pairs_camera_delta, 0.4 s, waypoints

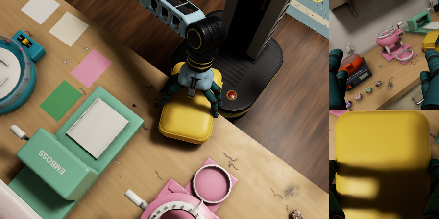R 67 -17 881, -10 67 74, -97 -24 9, 112, tips 19 -71 127, 19 69 129, -19 78 123, -19 -78 123. L 436 14 695, -86 50 -6, -41 -64 65, 112, tips 19 66 131, 19 -66 131, -19 -66 131, -19 66 131. Camera 902, -2 -29 -96

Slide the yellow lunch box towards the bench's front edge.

R: position x=+3 y=+1 z=+1 rotation rx=+0.3 ry=+4.1 rz=+12.9 grip=-2 thumb thumb_x=+0 thumb_y=+10 thumb_z=+4 index index_x=+0 index_y=-16 index_z=+5 middle middle_x=+0 middle_y=-16 middle_z=+7 ring ring_x=+0 ring_y=+7 ring_z=+4 | L: position x=+0 y=+0 z=+0 rotation rx=-0.1 ry=+0.0 rz=+0.0
